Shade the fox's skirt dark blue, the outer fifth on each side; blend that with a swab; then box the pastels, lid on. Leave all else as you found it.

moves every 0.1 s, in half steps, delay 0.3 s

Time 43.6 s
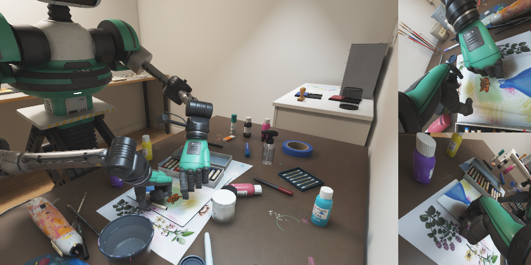C522 R469603374497600496539505592000t517535607i519555609m506543574r490541566l479539560e382554358 L495593377500600500512500599037t515489613i515417614m506456574r490460566l478461560e480546482

R500500500t502513494i503488493m500500497r500500497
Rt501513494i503488493m500500497r500500497l501501498
R500500500i503487492m500500497l500500498
R500502500t501514493i503486491m500500497r500500497l500500498
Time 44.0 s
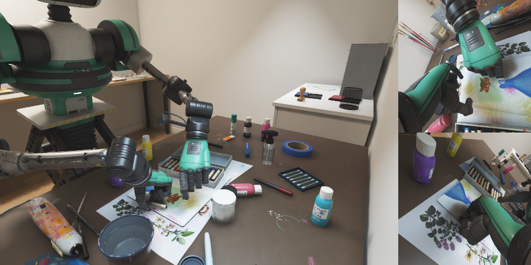C522 R469603374497600496539505592000t518536605i519554608m506543571r490540563l479539557e382554358 L495593377500600500512500599037t515489613i515417614m506456574r490460566l478461560e480546482

Rt502514492m500500497r500500497l500500498
hold
Rt502515491i503485489m500501498r500501498l500501498
hold
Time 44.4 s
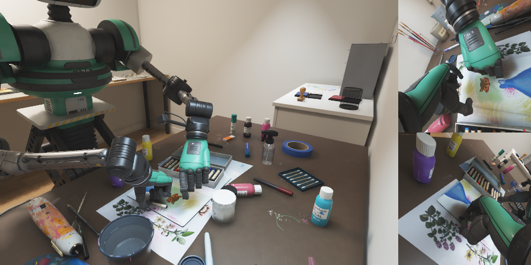C522 R469603374497600496539505592000t517536606i519554608m506544568r490540560l479539555e382554358 L495593377500600500512500599037t515489613i515417614m506456574r490460566l478461560e480546482

hold
R498488499503498499500t502516490i503484488m500500498r499501499l500501499
R498476499505498498500
R500470500505500498500t502517490i503483488r500501498l500501499
R500472500505500498500
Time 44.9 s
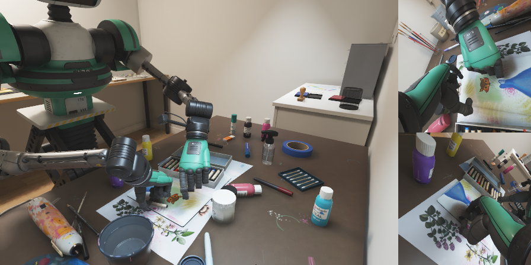C522 R470603374497600496539505592000t517537605i519554608m506544565r490541558l478541552e382554358 L495593377500600500512500599037t515489613i515417614m506456574r490460566l478461560e480546482

R500482500
hold
hold
R497500508498502495500
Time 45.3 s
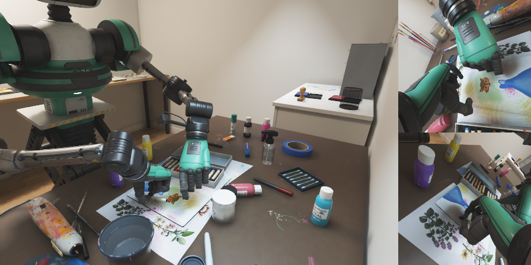C522 R469598374499600499538501592000t517537605i519554608m506544564r490542556l478542551e382553357 L495593377500600500512500599037t515489613i515417614m506456574r490460566l478461560e480546482

R494498517494506487500
R491498529491510479500
R490500539486514474500
R488500545483514470500 L497500501500504500500
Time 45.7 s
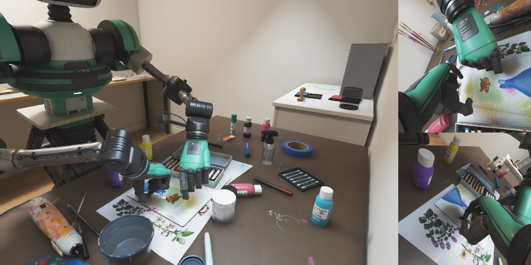C522 R469597374501600499539500592000t517537605i519554608m506544564r490542556l478542551e381554357 L495593377500600500512500599037t515489613i515417614m506456574r490460566l478461560e480546482

R488502543485514471500 L493502502500510500500
R489508534489512477500 L489502502500520500500
R493516525492508482500 L484504503500528500500
R497518514 L482506504500532500500
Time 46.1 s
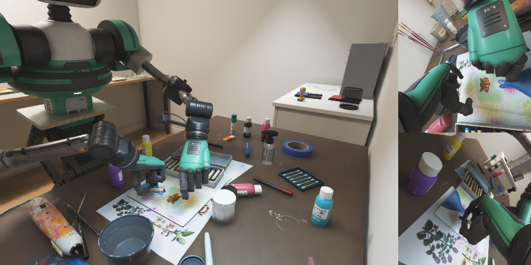C522 R468597382518598489547501588000t517537605i519554608m506544564r490542556l478542551e369558358 L495593377500600500513500599037t515489613i515417614m506456574r490460566l478461560e480546482

R499516504499502497500 L480506503500534500500
R500510500 L480506503500536500500
L479506505500534500500
L483510505500528500500
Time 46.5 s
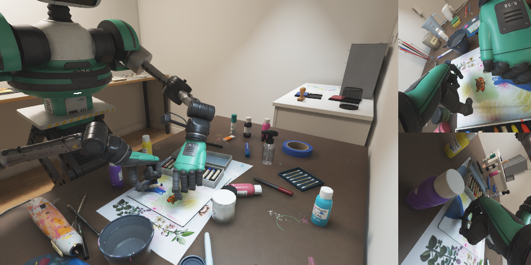C522 R467599387530594481553500585000t517537605i519554608m506544564r490542556l478542551e361561360 L492594378500600500531500595037t515489613i515417614m506456574r490460566l478461560e480546480

L489514502500522500500
L493518502500512500500
L497520501
L500518500
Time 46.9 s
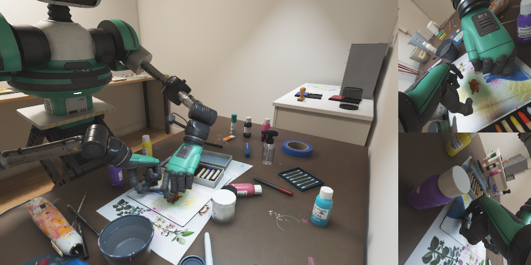C522 R467601387530594481553500585000t517537605i519554608m506544564r490542556l478542551e360561361 L488596379501600500553500585037t515489613i515417614m506456574r490460566l478461560e479545477

L500512500
hold
hold
L500500500
